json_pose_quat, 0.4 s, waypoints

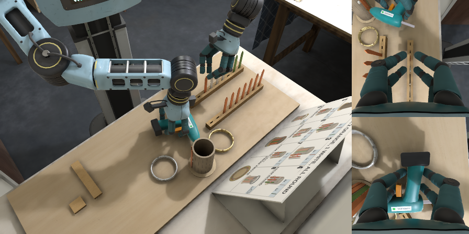R 456 65 57, -5 -17 -98, -99 12 3, 29, tips 19 -15 131, 19 30 131, -19 27 131, -19 -34 131. L 372 242 124, 14 -53 -84, -97 -26 0, 14, tips 19 15 131, 19 -15 131, -19 -15 131, -19 15 131. Base. Camera 893 -107 777, -52 23 -82, 43 90 -3
{"right": {"position": [0.456, 0.065, 0.057], "rotation": [0.075, 0.662, -0.745, 0.045], "gripper": 0.029, "thumb": [0.019, -0.015, 0.131], "index": [0.019, 0.030, 0.131], "middle": [-0.019, 0.027, 0.131], "ring": [-0.019, -0.034, 0.131]}, "left": {"position": [0.372, 0.242, 0.124], "rotation": [0.175, 0.761, -0.582, 0.227], "gripper": 0.014, "thumb": [0.019, 0.015, 0.131], "index": [0.019, -0.015, 0.131], "middle": [-0.019, -0.015, 0.131], "ring": [-0.019, 0.015, 0.131]}, "base": [0.000, 0.000, 0.000]}

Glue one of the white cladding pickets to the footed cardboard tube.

{"right": {"position": [0.456, 0.066, 0.055], "rotation": [0.072, 0.662, -0.745, 0.044], "gripper": 0.014, "thumb": [0.019, -0.007, 0.128], "index": [0.019, 0.019, 0.129], "middle": [-0.019, 0.015, 0.128], "ring": [-0.019, -0.023, 0.129]}, "left": {"rotation": [0.175, 0.761, -0.582, 0.228], "gripper": 0.004, "thumb": [0.019, 0.010, 0.131], "index": [0.019, -0.010, 0.131], "middle": [-0.019, -0.009, 0.131], "ring": [-0.019, 0.010, 0.131]}}
